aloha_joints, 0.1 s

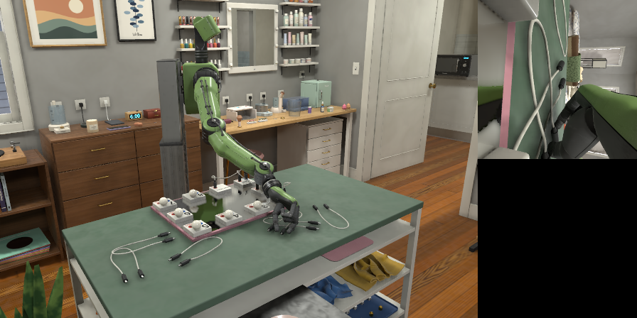R joints -1 62 43 -25 20, 302 -847 850, -31 -73 -61, 90 -43 5, 11, tips 12 28 124, 15 66 126, 6 43 74, -10 41 66. Torso joints 704. Base. Camera 98 -1916 1415, 6 95 -29, 100 -7 -2
[-0.026, 1.080, 0.751, -0.441, 0.341, 0.12, 0.012, 0.028, 0.124, 0.015, 0.066, 0.126, 0.006, 0.043, 0.074, -0.010, 0.041, 0.066, 0.704, 0.000, 0.000, 0.000]

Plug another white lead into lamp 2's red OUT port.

[-0.011, 1.072, 0.730, -0.428, 0.327, 0.05, 0.015, 0.032, 0.125, 0.016, 0.059, 0.126, 0.007, 0.043, 0.074, -0.010, 0.041, 0.066, 0.704, 0.000, 0.000, 0.000]
